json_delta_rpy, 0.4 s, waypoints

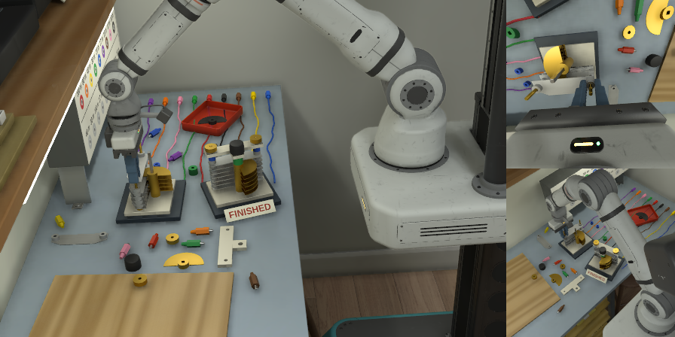R 647 -29 114, 1 0 -100, 3 100 0, 15. Base. Camera 374 1312 924, 1 -85 -52, -100 3 -6

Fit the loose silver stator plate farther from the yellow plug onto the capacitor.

{"arm": {"position": {"x": -0.4, "y": -0.1, "z": -10.9}, "grip": 0.08}}
